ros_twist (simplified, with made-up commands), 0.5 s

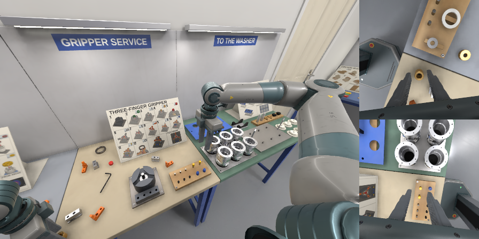R 463 -314 161, 0 0 -100, -100 2 0, 43. L 407 295 31, 0 0 -100, 87 50 0, 44. Base. Camera 136 -36 588, 75 -34 -57, -41 -91 0

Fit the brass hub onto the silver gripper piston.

right_twist: {linear: {x: 0.000, y: 0.000, z: 0.000}, angular: {x: 0.00, y: 0.00, z: 0.00}}
right_gripper: {position: 0.043}
left_twist: {linear: {x: 0.000, y: 0.001, z: 0.000}, angular: {x: 0.00, y: 0.00, z: 0.00}}
left_gripper: {position: 0.020}
cmd_vel: {linear: {x: 0.000, y: 0.000}, angular: {z: 0.000}}
